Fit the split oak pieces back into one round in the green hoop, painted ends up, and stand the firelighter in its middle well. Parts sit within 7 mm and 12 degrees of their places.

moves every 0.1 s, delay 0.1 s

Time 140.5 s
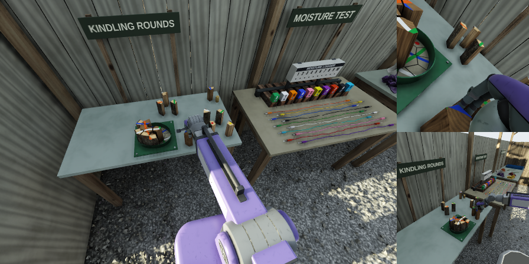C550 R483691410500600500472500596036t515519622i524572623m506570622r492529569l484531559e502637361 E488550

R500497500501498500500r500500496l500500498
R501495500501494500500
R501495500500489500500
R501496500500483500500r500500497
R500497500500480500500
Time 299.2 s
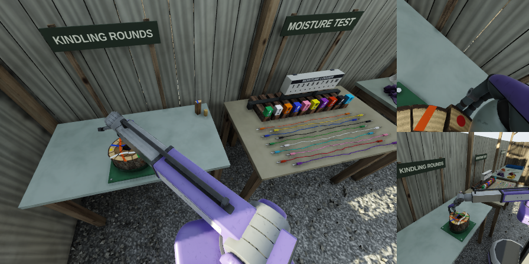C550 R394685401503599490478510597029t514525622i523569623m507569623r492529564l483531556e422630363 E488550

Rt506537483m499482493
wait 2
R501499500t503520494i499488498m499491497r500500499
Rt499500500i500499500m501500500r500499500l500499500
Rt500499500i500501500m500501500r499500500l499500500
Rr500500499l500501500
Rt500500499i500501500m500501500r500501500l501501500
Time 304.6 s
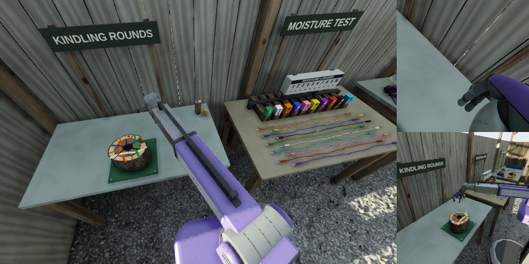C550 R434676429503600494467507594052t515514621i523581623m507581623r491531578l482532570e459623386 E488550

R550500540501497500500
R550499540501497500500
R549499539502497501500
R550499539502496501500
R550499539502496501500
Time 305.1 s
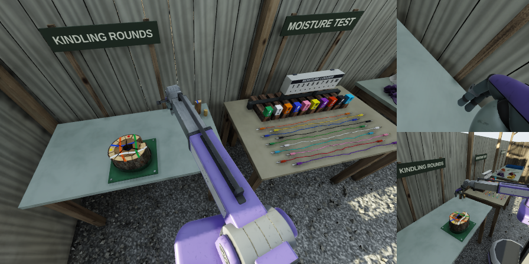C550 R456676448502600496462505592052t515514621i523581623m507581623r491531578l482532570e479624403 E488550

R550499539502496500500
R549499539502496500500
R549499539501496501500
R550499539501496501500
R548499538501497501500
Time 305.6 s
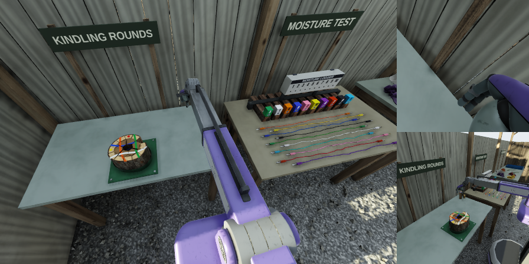C550 R479677467501600498456502590052t515514621i523581623m507581623r491531578l482532570e500625420 E488550

R545499535502497500500
R536499528
R525499519501498500500
R513499509
R505499503
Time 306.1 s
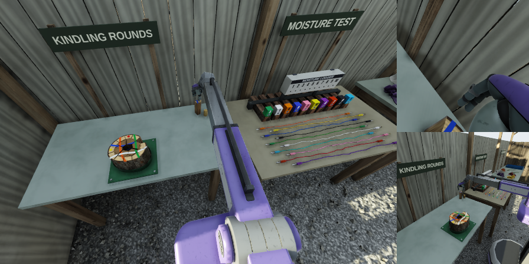C550 R498677480501600500452501588052t515514621i523581623m507581623r491531578l482532570e517625433 E488550

hold
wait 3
R499499499
hold
hold
hold
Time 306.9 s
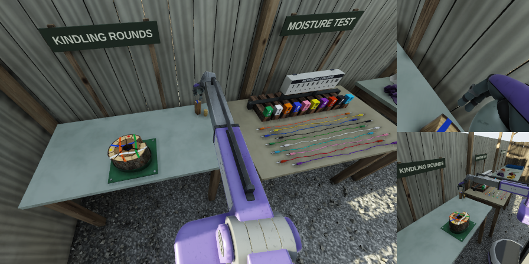C550 R499677481501600500452501588052t515514621i523581623m507581623r491531578l482532570e518626434 E488550

R501504499501500501500
R501510500i500497500m500499500
R501519500t500503500m500497500
R501523500t500505500i500496500m500495500
R501521499t500508500i500494500m500492500
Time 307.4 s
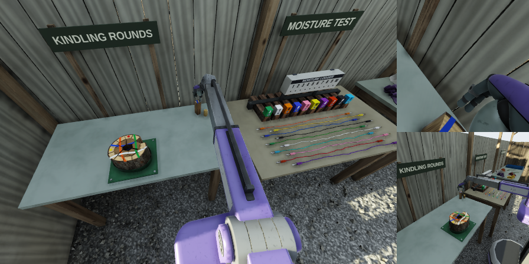C550 R499682482500600500452500588049t515515622i523578623m507579623r491531578l482532570e518629434 E488550

R501515499t500509500i500491500m500491500
R501507499t500507500i500489500m500490500
Rt500495500i500493500m500495500
Rt501509497i499497499m499497498r500500497l501500499
Rt503525492i499492498m499492496r500499496l501499497
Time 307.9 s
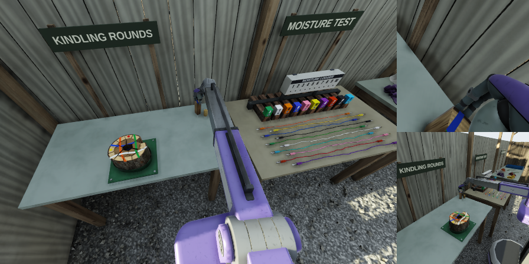C550 R498687483500600501451499587034t514519622i524569623m507568623r491531578l482532570e518635436 E488550

Rt504535487i498488497m499487494r500499496l502499496
Rt504530488i498485496m499485494r500499496l502499496
R500499499t504533487i498480495m499480493r500499496l502500496
Ri498479495r500499496l501500496
Rr500499496l501499496
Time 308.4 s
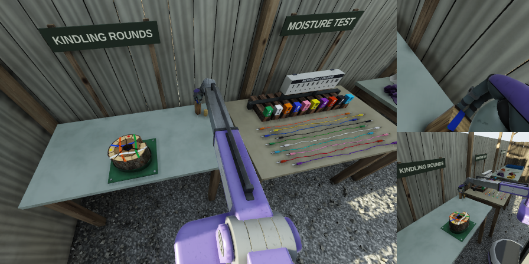C550 R499688482500600501452499588030t515524621i523570623m505568622r492530573l483531564e518635434 E488550

Rt503534486r500499496l501499496
Ri499481495r500499496
Rr500499496
Rr500500496l500501499
R501497499
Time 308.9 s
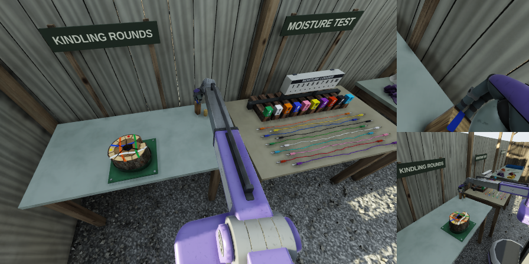C550 R498687483500600501451499587030t515523621i523569623m505567622r492528568l484530559e518635436 E488550

R501492499500502500500
R501480499500505500500r500500497l500501499
R500466499500509500500
R500452499500512500500
R501443499500514500500
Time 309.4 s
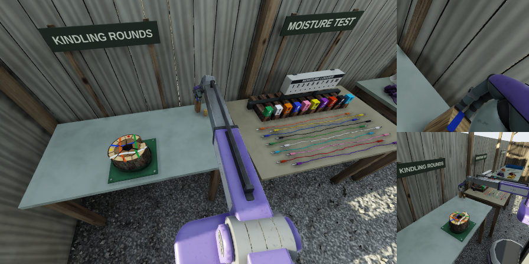C550 R499680481500600500459500591030t515523621i523569623m505567623r492528565l483531556e517630433 E488550

R501440498500515500500
R499440497500515500500
R493448490500515500500
R483461480500515500500
R472477468500514500500
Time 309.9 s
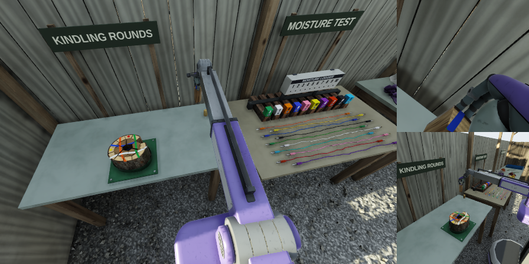C550 R497654479500600500481500598030t515523621i523569623m505567623r492528565l483531556e512607429 E488550

R464489460500513500500
R460496455500512500500
R458499453500512500500t502534486r500500498
R458500453500512500500
R458500453500512500500
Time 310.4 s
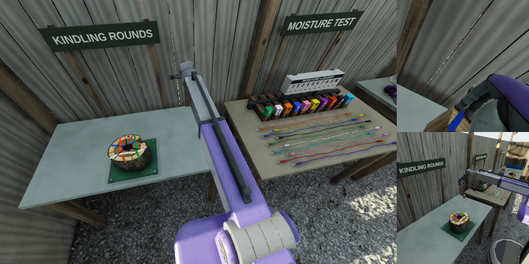C550 R480650461500600501502499600030t514523621i523569623m505567623r492528564l483531556e493603410 E488550

R458499453500512500500
R458499453500511500500
R459499453499511500500
R458499453499512500500
R458499453499512500500
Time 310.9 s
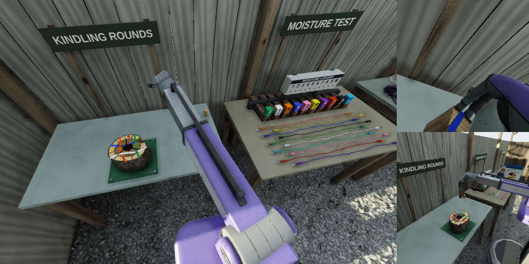C550 R460651441500600501521499598030t514523621i523569623m505568623r492528564l483531556e472603392 E488550

R458499453500512500500
R459499453500512500500
R459499453500512500500
R459499453499512500500
R459499454499511500500
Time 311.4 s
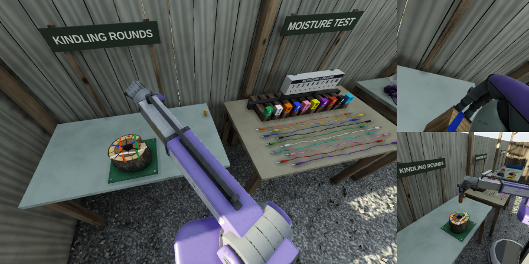C550 R440651419500600502540498592030t514524621i523569623m505568623r492528564l483531556e450604374 E488550

R459499454499511501500
R460499454499511501500
R464499459499510500500
R472499469500508500500
R483499480500505500500
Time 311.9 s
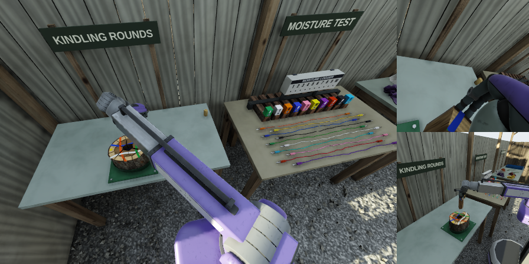C550 R421651399500600501555499583030t514523621i523569623m505568623r492528564l483531556e430604358 E488550

R493499490
hold
R501499500499500500500
hold
hold
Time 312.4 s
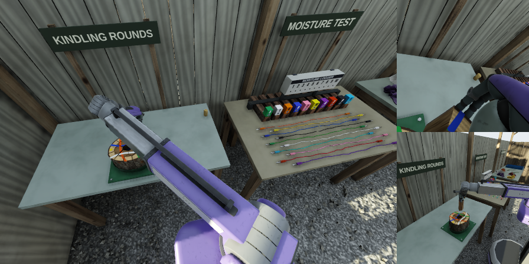C550 R418651395500600501558499581030t514524621i523569623m505568623r492528564l483531556e425604354 E488550

hold
hold
hold
R502498500
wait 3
R501501499500501500500
R500505499499502500500
R500512499t504534486i498480495
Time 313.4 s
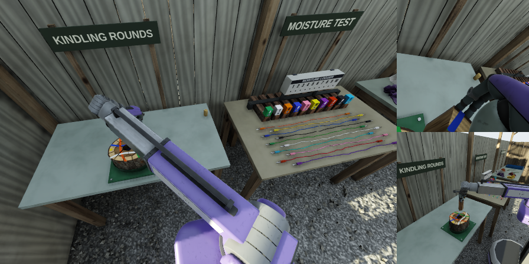C550 R418651395501600501558499581030t514524621i523569623m505568623r492528564l483531556e425604354 E488550

R500518499
R501523499
R500525500499500501500
R499527500496500502500
R497527501494500503500
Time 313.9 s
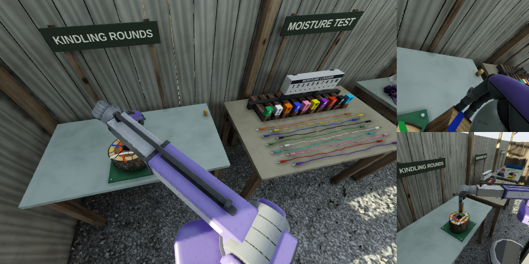C550 R418660395500600499559500580030t514523621i524569623m505567623r492528564l483531556e424611355 E488550

R497526500494500504500
R498526501495500503500
R500526500497500502500
R500526500
R501524499500500501500
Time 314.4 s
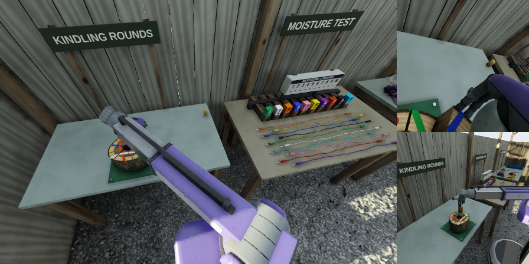C550 R416674395496600491559509580030t514523621i524569623m505567623r492528564l483531556e424621359 E488550

R501522499
R501518499500500501500
R501514499
R501509499
R501504500
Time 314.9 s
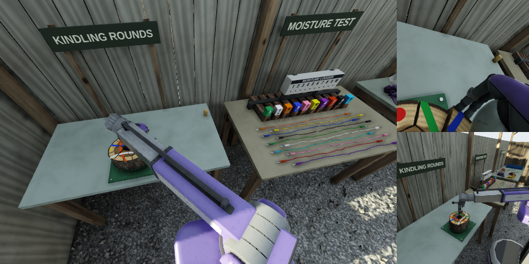C550 R416684395495599491559510580030t514523621i524569623m505567623r492528564l483531556e424629359 E488550

R501500500
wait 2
Rt502518495i498490498m501490497r500500499
Rt501500500i500501500m500501500r500500501
Rt500499500r499500500
Rr500500499
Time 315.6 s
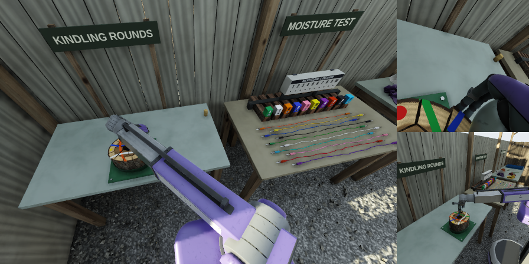C550 R416685395495599491559510580032t514522622i523570623m506568623r492528564l483531556e424630359 E488550

Rt500500499i500501500m499500500r500500499
Rm500501500r501500500
Rt500496500i500505500m500505500r500500501l500500501
Rt501494501i500506500m501509500r500500503l500500506
Rm501506500r499502509l499500509
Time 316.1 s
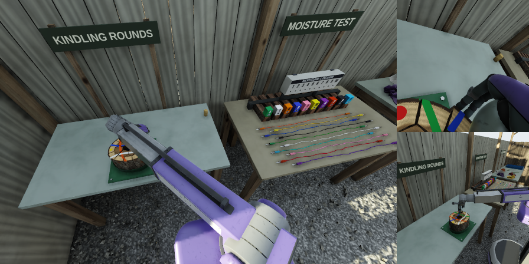C550 R416686395495599491559510580036t514521621i524573623m505571623r493528565l483531556e424630359 E488550

Rl499500510
Rr499501505l500500504
Rr500501503l500501502
Rt501497501r500501503l500501502
R501499500
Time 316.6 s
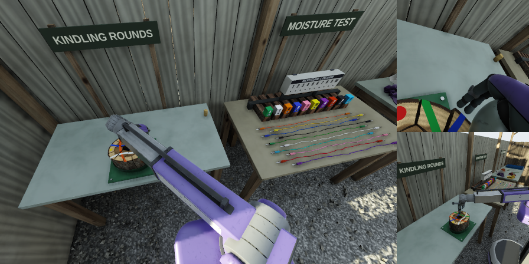C550 R416685395495599491559510580045t515517622i524578623m506577623r492530575l482531566e424630359 E488550

R502498500r500501502l500501504
R502497501t501498500
R502495500
R501493499
R499493495
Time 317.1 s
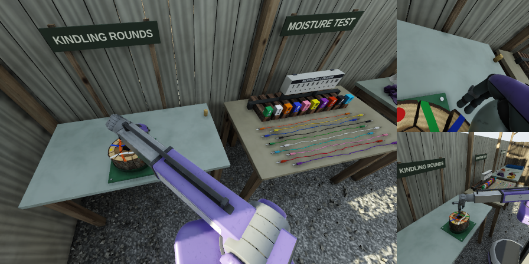C550 R416685396495599491559510580046t516516622i524578623m506577623r492532578l482533570e425630359 E488550

R496495491t500501500
R494497489t499502500
R495499491
R497499494
hold
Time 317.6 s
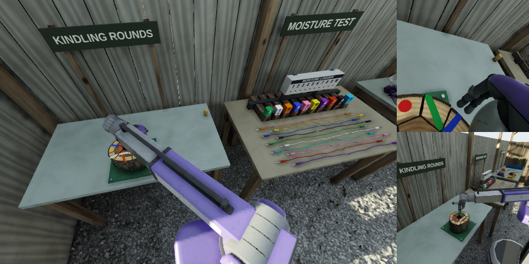C550 R414683392495599491559510580045t515517622i524578623m506577623r492532578l482533570e423628357 E488550

R501499498
hold
hold
R501492500
R501484500
R504478502
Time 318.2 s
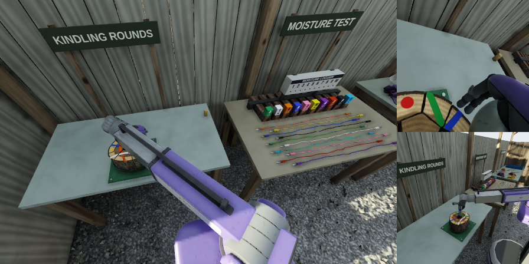C550 R414683392495599491559510580045t515517622i524578623m506577623r492532578l482533570e423628356 E488550

R508479506
R520486515
R531494525
R541499533501500499500
R545500537502500499500
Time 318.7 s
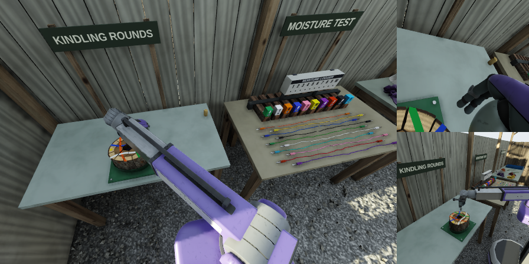C550 R420676397495599491559510580045t515517622i524578623m506577623r492532578l482533570e428622360 E488550

R548500539
R548500539502501500500
R548500539502501499500
R548500539
R548500539502500499500
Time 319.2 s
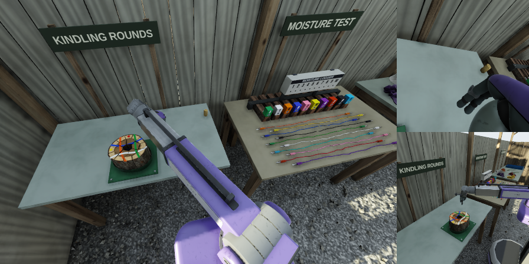C550 R441676415496600493560508580045t515517622i524578623m506577623r492532578l482533570e446623374 E488550

R548500539
R547500538502500499500
R548500538
R548500539502501499500
R548500539
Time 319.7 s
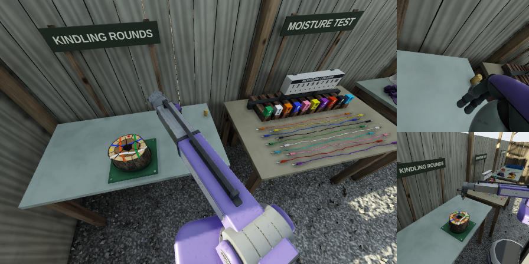C550 R463677433497600495560506580045t515517622i524578623m506577623r492532578l482533570e463624390 E488550

R548499539502501499500
R548499539502500499500
R548499539502500499500
R548500539502500499500
R548500538
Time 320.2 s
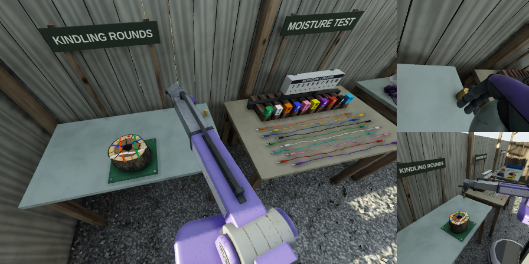C550 R484677452498600497560504580045t515517622i524578623m506577623r492532578l482533570e481625406 E488550

R548500538502501499500
R548499538
R546500537503500499500
R538503531
R529508523
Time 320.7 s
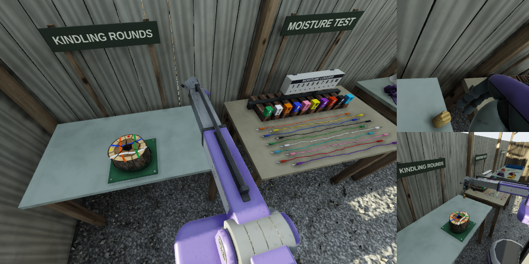C550 R507678469499600499561502579045t515517622i524578623m506577623r492532578l482533570e499626420 E488550

R517516513
R508524505
R502530500
R501530499
R500523499
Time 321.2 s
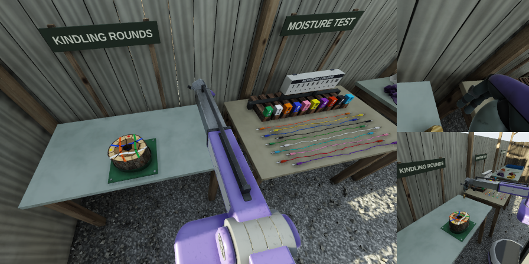C550 R515686475500600500561500579045t515517622i524578623m506577623r492532578l482533570e506634426 E488550

R500515499
R500507499
hold
R501499499
hold
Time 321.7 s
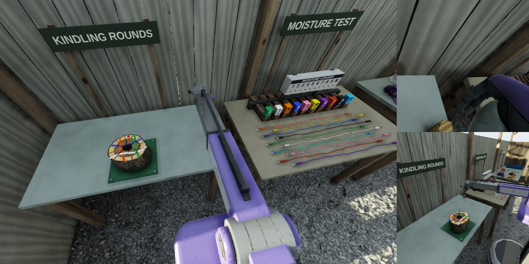C550 R515694475500600500561500579045t515517622i524578623m506577623r492532578l482533570e505640426 E488550

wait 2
R500503499
R499508499500501500500t500502500i500497500m500498500
R499515500t500501500i500498500m500499500
R500519500t500506499i500496500m500497499r500499498l501499499
R501521500t500501500i500498500m500498500r499500500l500500501
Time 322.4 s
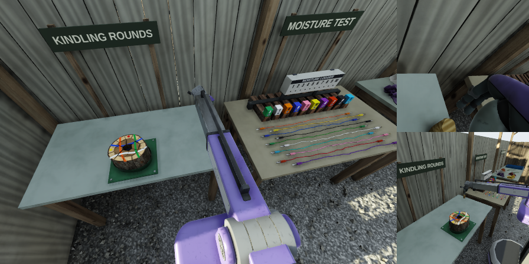C550 R514696477500600500561500579043t515518622i524576623m506576623r492532578l482533570e504643428 E488550

R501519499t500504500i500497500m500496500
R501513499t500504500i500494500m500496500
R501507499i500493500m500495500
Rt500504500i500493500m500495500
Rt500504500i500493499m500495500
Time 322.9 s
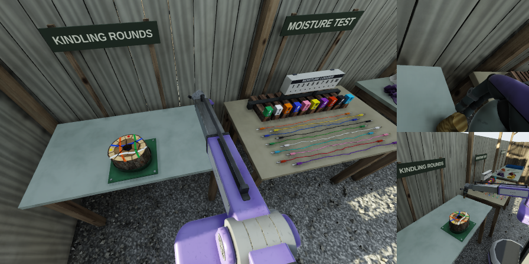C550 R514704475500600500562500579031t515524622i524569623m506571623r491532578l481532571e505650427 E488550

Rt500504500i500493499m500495500
Rt500499500i500498500m500495500
Rm500495500
Rt501506499i499498500m500499500l501500500
Rt501512497i499496499m500499499r501499496l501499497
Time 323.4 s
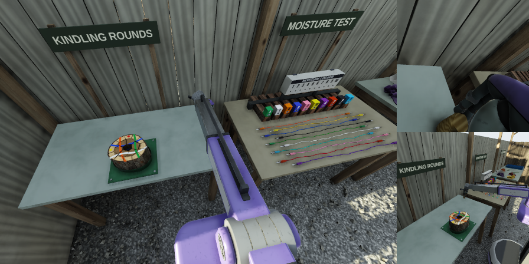C550 R514705477500600500561500579026t515523622i524564623m506564623r491532578l481532571e505650428 E488550

Rt500509498i500497499m500500499l502499496
Rm500498498r500499496
Ri499495499r500499496l501499496
Rt501506499m500497499r500499496
Rr500499496l501500497
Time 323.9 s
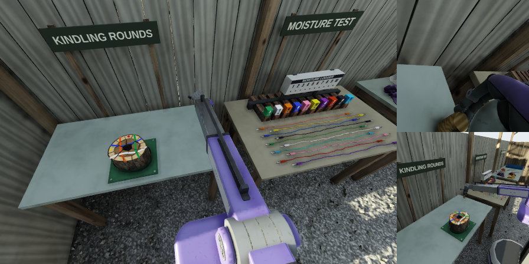C550 R514705475500600500562500579024t514526622i524565623m506565622r492530574l483531566e505650427 E488550

Rr500499496l501500498
Rt501507498r500499496
Rl501500499
R500496499t501508498m500497499r500500497
R500492499l501500499
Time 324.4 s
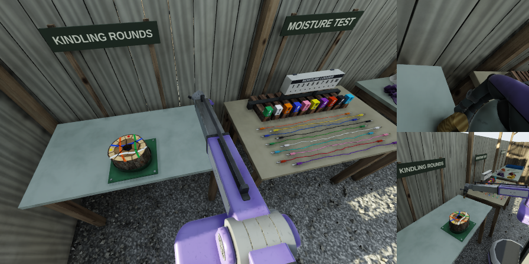C550 R514705475500600500562500579024t515526622i524565623m506565623r492529570l483531562e505650427 E488550

R500481499r500500497
R501468499
R501454500r500500497
R501446499
R500442499m500496499l501501500
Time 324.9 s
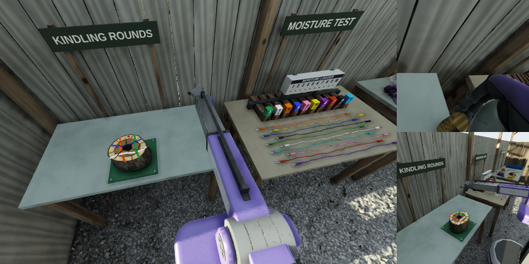C550 R514695475500600500562500579024t515526622i524565623m506565623r492529568l483530560e505641426 E488550

R499441498t501508498i499495499
R493449492
R482461483
R470477473
R460489466
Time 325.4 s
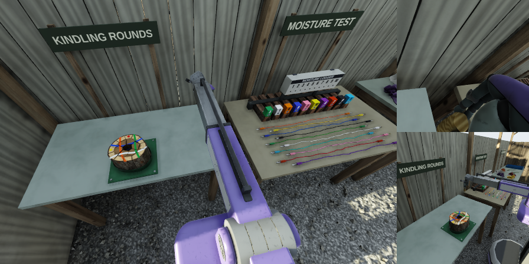C550 R511670473500600500562500579024t515526622i523565623m506565623r492529567l483531559e502620423 E488550

R455497461
R453499459
R454499459
R454500459
R454500459
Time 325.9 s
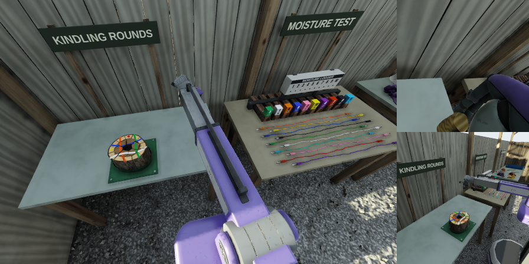C550 R490668457500600500561499579024t515526622i523565623m506565623r492529567l483531559e485618409 E488550

R454499459
R454499459
R453499459
R454500460
R453499459
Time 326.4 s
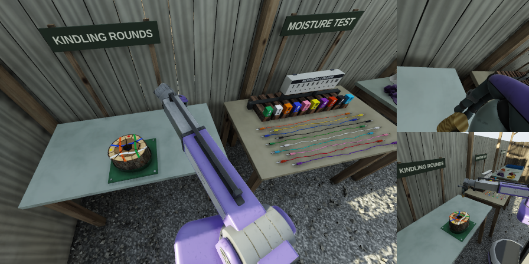C550 R469668438500600500561499579024t515526622i523565623m506565623r492529567l483531559e467618392 E488550

R454499459
R454499459
R454499460
R454499460
R454499460
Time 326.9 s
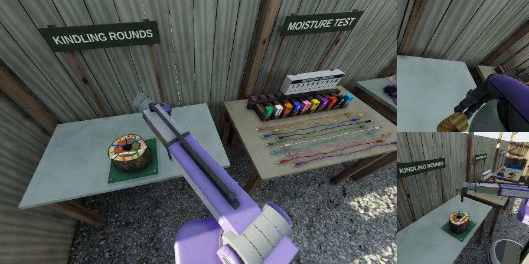C550 R446668420500600500561499579024t515526622i523565623m506565623r492529567l483531559e448618375 E488550

R454499460
R455500460
R454500460
R454499459
R453499459
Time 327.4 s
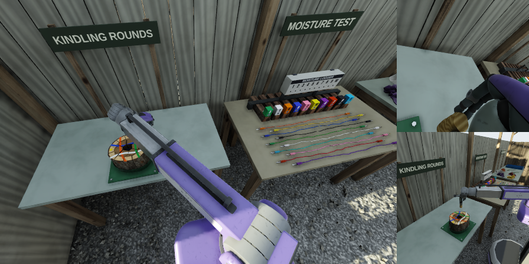C550 R424668401500600501561499579024t515526622i523565623m506565623r492529567l483531559e429618360 E488550

R455499460
R457500462
R464499468
R475499477
R487499487
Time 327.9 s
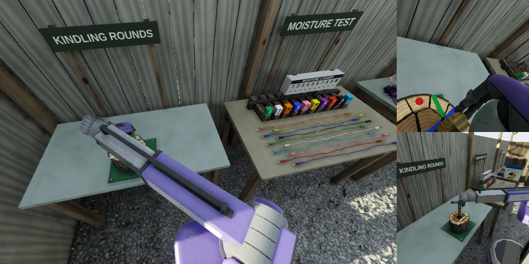C550 R403669383500600500561499579024t515526622i523565623m506565623r492529567l483531559e411618345 E488550

R495499495
hold
hold
hold
R502501499501500502500
R503505498501500504500
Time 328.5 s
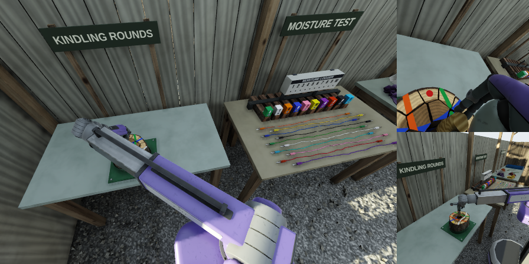C550 R400669380500600500561500579024t515526622i523565623m506565623r492529567l483531559e407618343 E488550

R504512498501500504500
R503518499
R502522499
R501522499
R501519499
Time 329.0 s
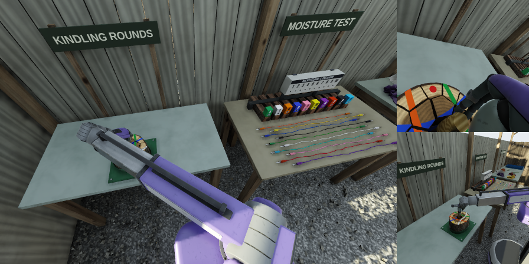C550 R400675380496600501561501579024t515526622i523565623m506565623r492529567l483531559e410624342 E488550

R501514500
R501509500
R501505500
hold
hold
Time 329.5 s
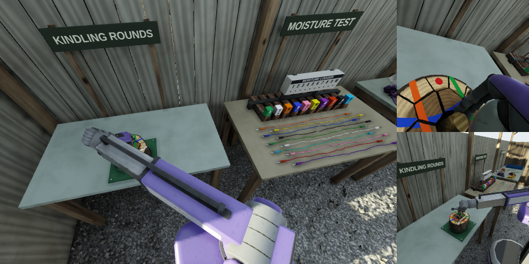C550 R400682380496600501561501579024t515526622i523565623m506565623r492529567l483531559e410629342 E488550

Rt501506499i500496499m500497499l501500500
Rt500502500i500499500m500499500r500500499l501500500
R501498500t500499500i500501500m500501500r500500501l500500501
Rr500500501l500500501
Rt500499500i500501500m500501500r499500500
